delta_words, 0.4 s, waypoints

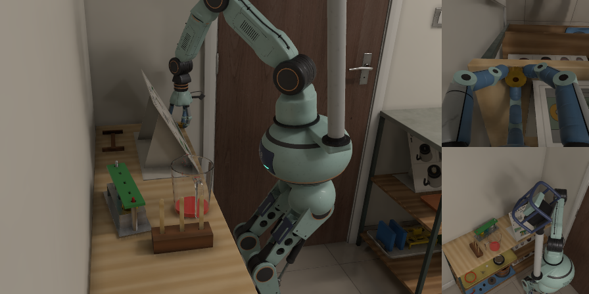R -146 680 1757, 0 100 0, -26 0 -96, 24, tips 0 -19 146, 18 10 146, -18 10 146. Base. Camera 697, 1 41 91, 100 -3 0

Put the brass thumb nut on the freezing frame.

R up 9 close 15t500508497i491494496m510494495 B500500500
